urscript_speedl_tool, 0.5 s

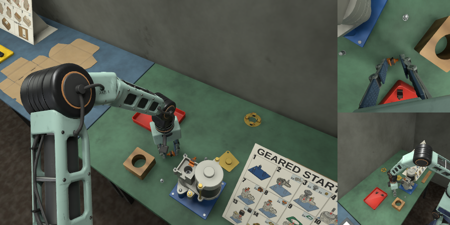R -78 842 455, 0 100 -1, -97 -1 -23, 37. Base. Camera 1719, -8 79 61, 100 10 0

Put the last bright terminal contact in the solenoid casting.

speedl(in_tool([0.000, 0.000, 0.000, 0.00, 0.00, 0.00]), a=5)
rq_move(225)
set_base([0.000, 0.000, 0.000])
